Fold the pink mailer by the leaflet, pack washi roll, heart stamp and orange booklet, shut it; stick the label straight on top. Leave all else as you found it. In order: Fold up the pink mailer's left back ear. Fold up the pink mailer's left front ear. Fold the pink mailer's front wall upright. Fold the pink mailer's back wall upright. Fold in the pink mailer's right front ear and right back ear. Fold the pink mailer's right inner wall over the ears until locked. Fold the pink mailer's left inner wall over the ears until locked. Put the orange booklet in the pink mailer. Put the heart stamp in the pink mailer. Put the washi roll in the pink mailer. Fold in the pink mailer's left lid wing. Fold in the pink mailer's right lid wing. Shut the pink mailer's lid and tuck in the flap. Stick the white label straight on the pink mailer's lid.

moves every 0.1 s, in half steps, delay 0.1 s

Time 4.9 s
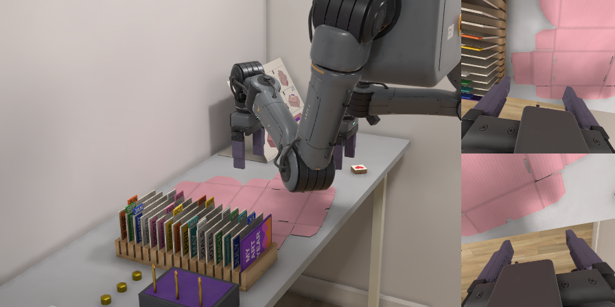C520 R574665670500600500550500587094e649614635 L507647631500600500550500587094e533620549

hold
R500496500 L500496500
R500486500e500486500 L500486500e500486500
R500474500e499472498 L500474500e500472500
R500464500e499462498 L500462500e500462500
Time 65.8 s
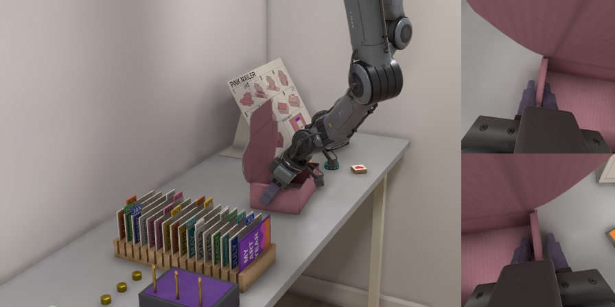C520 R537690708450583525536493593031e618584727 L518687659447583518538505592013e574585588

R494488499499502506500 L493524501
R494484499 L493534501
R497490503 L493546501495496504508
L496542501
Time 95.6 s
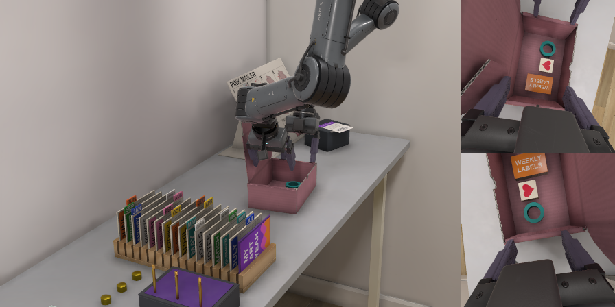C520 R546676707485593465408500538080e615572759 L529664665519587546592500462094e544580566

R500514503 L516500431500500500460
R502490506 L490498444500500500460
R505464516502500499514 L481502464498500501460
R509454536494500502500 L494508487487502506500
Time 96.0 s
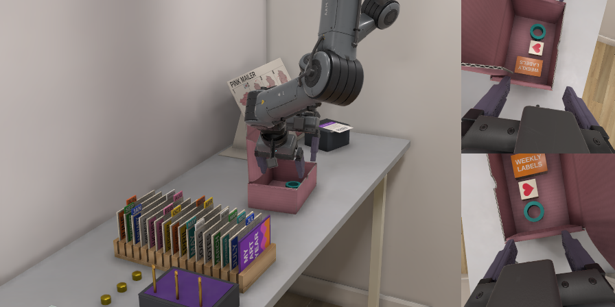C520 R547673708486593466408500539080e617571761 L529664652519587546592500462086e545576556

R514462558488500504500 L511516494472500510460
R519468567485500507500 L520522496467500514471
R512472565484500508500 L518528493466500515500
R480482555488500504500 L511528494466500515500
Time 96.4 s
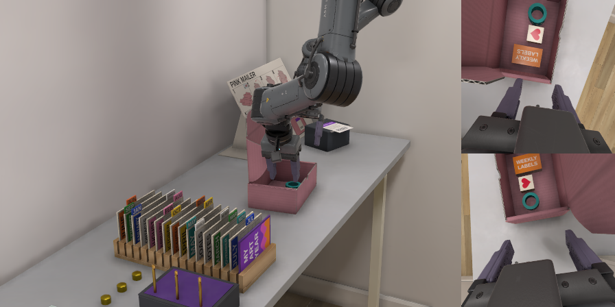C520 R550666720482589458408500539094e621563769 L532668651512595528592500461053e546578560

R454490542494500502500 L502528499466500515500
R454496507 L493526501466500515500
R474500477 L493524504469500512500
R488502476 L493524501475500510500
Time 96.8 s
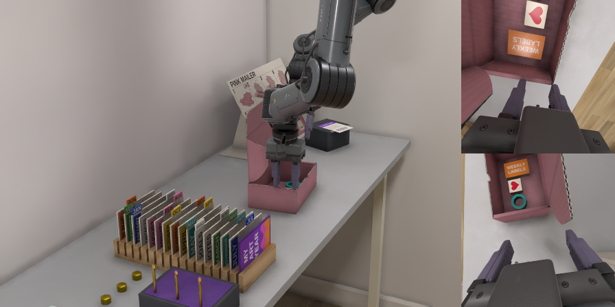C520 R542664725480587454408500539094e617562772 L532674651501600502592500462042e545582569

R497500490 L491526502484500508500
R510500487 L493520501493500504500
R523502474
R538500458
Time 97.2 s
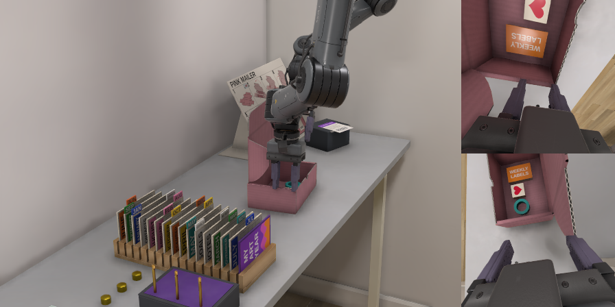C520 R543664721480587454408500539094e617563770 L531675652497600492592500461042e544583577

R547500446
R537500431
R518500421
R496498426
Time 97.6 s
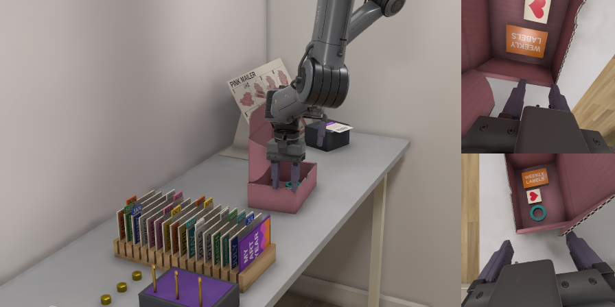C520 R550664709480587454408499539094e623564767 L531675652497600492592500461042e543583577

R477498437
R455498457
R449498472
R448498490
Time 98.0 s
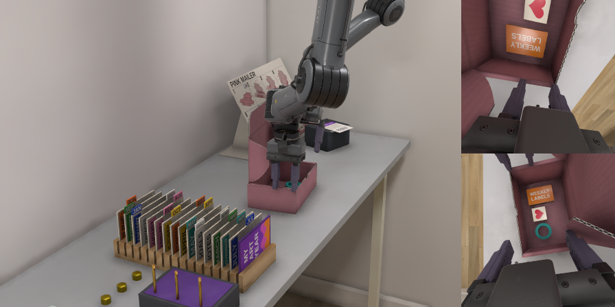C520 R545664696480587454408500539094e620570761 L531675652497600492592500461042e543584577

R454498504
R465498511
R475500510
R485500507
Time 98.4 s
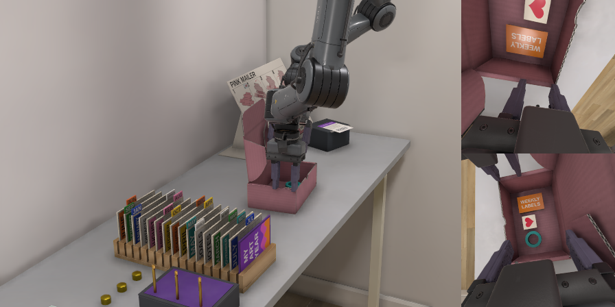C520 R536664697481587454408500539093e612573758 L531675652497600492592500461042e543584577

R497496505
R523474499
R542448494502500499460
R533428486513500494500
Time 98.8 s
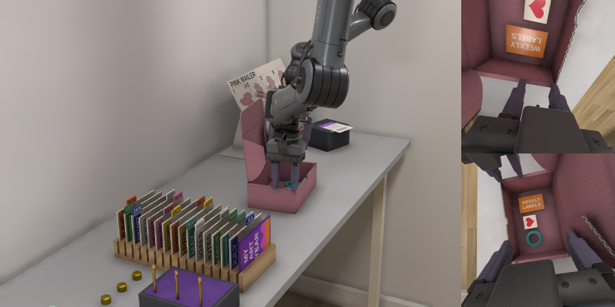C520 R540658696481587454408500539094e616571761 L531675652497600493592500461042e543584577

R507414477522500489500
R490410475527500488500
R486414480527498488500
R483432488521498491500e402520484
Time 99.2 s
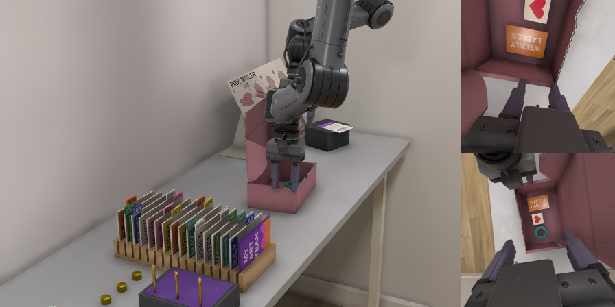C520 R541642692487594469408500539078e611572761 L531675652497600493592500461042e543584577

R479452494513500494500e397498507
R482464494509500495500e388476527
R482466494509498495500e372452542
R483466498509498495500e364434542
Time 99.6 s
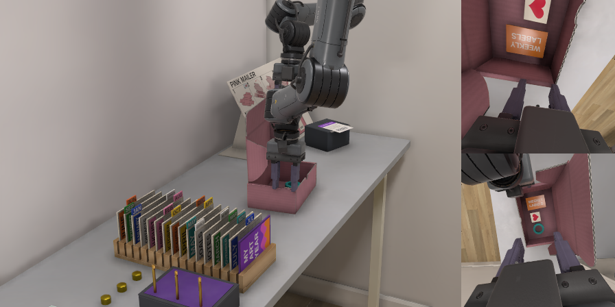C520 R537631689490597478408500539053e590572762 L531675652497600493592500461042e543583577

R474466503511500494500e359422527
R460466504512500493500e359414507
R444466507513500494500e367408492
R430476513515500493500e385410483
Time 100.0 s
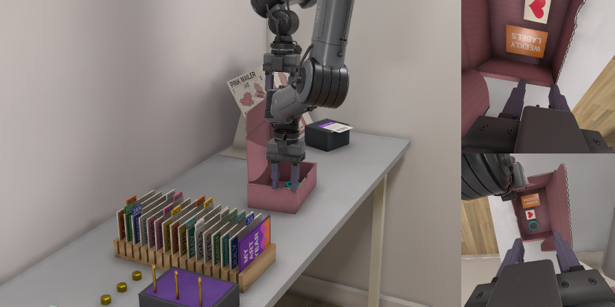C520 R529623689494599487408500538053e559556768 L531675652497600493592500461042e543584577

R414490521514500491500e406416476
R402496526512500493500e420418472
R402498528512500496500e428420466
R431496520509500498500e452444472
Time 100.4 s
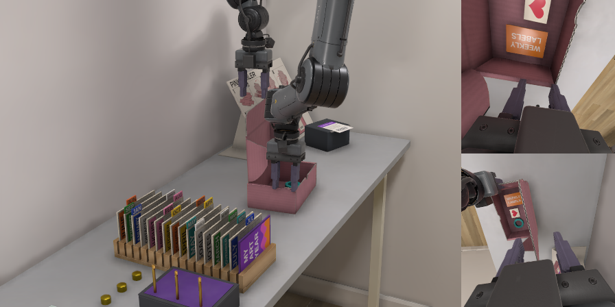C520 R508621695500600498408500539053e534532761 L531675652497600492592500461042e543583577

R472498507e480476488
Re497498497
R501500502
R500500503
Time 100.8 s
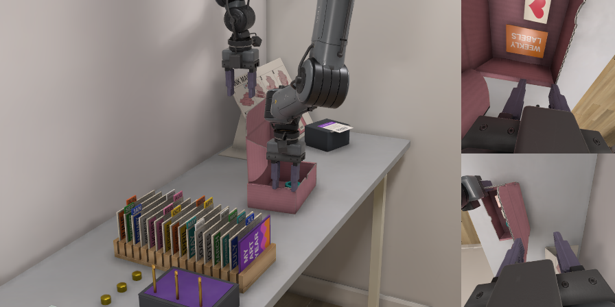C520 R504621695500600500408500539053e531529759 L531675652497600493592500461042e543583577

R500522503e496498495
R498548504e493500488
R516542497e498510491
R540518486
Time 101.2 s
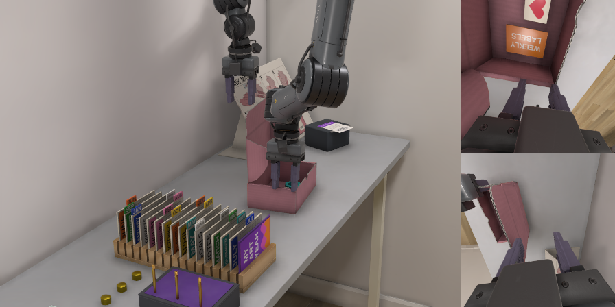C520 R504627696500600500408500539053e531529758 L531675652497600493592500461042e543583577

R550508480
R546510481
R544520482
R543532483
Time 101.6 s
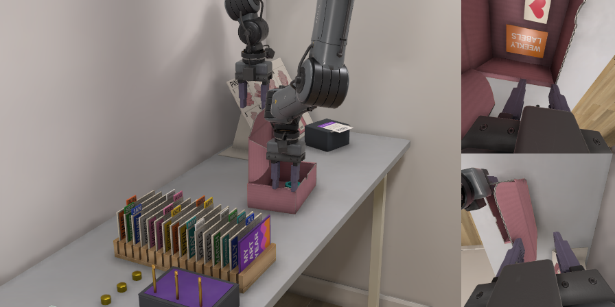C520 R514630692499600500408500539053e532532758 L531675652497600493592500461042e543583576

R531540488
R518542493
R503540500
R494540505
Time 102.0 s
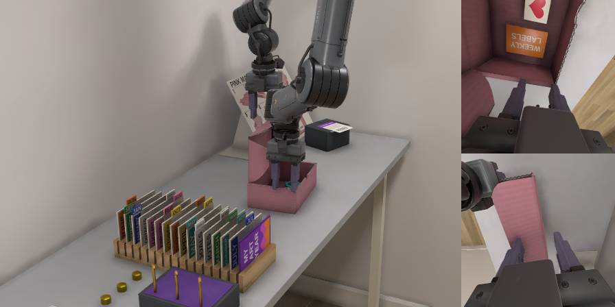C520 R520638689501600499408501539054e533538756 L531675652497600493592500461042e543583576

R488532507 L494520499509498495500
R489522506 L494524499522500489500
R491516505 L494524499533500486500
R494516505 L493526501534500485500
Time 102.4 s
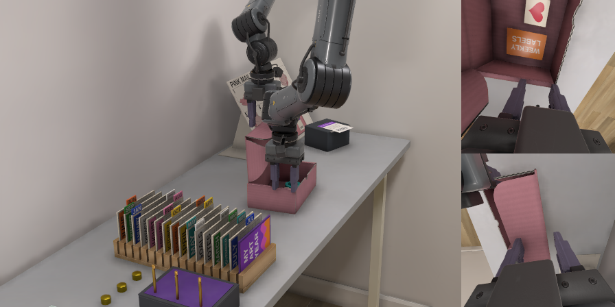C520 R519644690500600499408501539054e534541755 L531676652503600508592500461042e544582570

R497514503 L493526501533500486500
R498510501 L493526501533500486500
R503510500 L491526502533500486500
R510512497 L491526502531500488500
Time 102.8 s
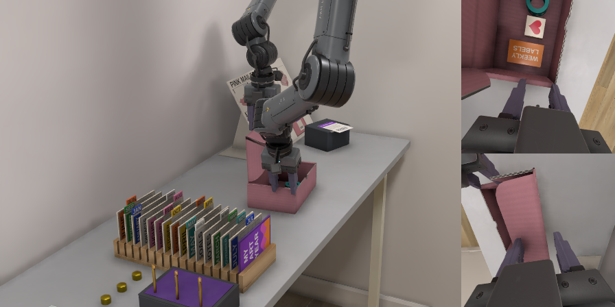C520 R519646689500600500408500539054e535543754 L531676652515593535592500461042e543578562

R524514491 L491524502521498491500
R538516487
R546524483
R544534485
